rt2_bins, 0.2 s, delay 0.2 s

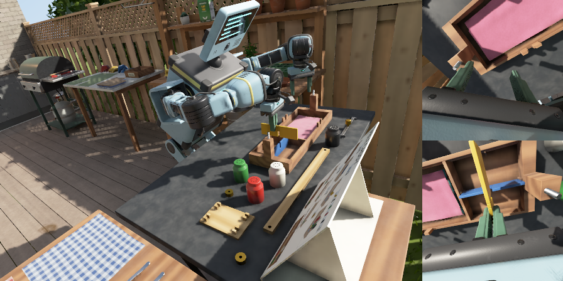R 497 -118 931, 0 0 -100, 2 -100 0, 5. L 478 209 969, 0 1 -100, -71 -70 0, 70. Base. Camera 966 -983 1425, -61 64 -47, 77 62 -17

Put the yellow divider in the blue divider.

0 128 128 123 128 128 128 255 128 128 128 128 128 128 93 128 128 128
